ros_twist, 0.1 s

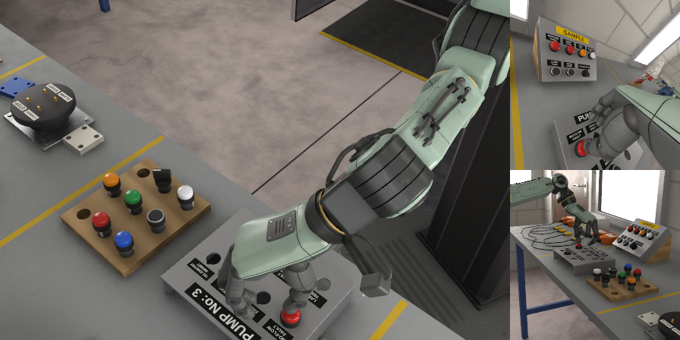R 603 219 86, -1 2 -100, 87 -50 -2, 35, tips 18 28 149, 31 82 150, 8 82 150, -14 48 80. Camera 773 553 723, -29 -64 -72, -91 41 0

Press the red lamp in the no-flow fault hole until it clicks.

twist: {linear: {x: 0.000, y: 0.000, z: 0.000}, angular: {x: 0.00, y: 0.00, z: 0.00}}
gripper: {position: 0.031}
thumb: {thumb_x: 0.010, thumb_y: 0.014, thumb_z: -0.002}
index: {index_x: 0.000, index_y: 0.000, index_z: 0.000}
middle: {middle_x: 0.000, middle_y: 0.000, middle_z: 0.000}
ring: {ring_x: 0.000, ring_y: 0.000, ring_z: 0.000}
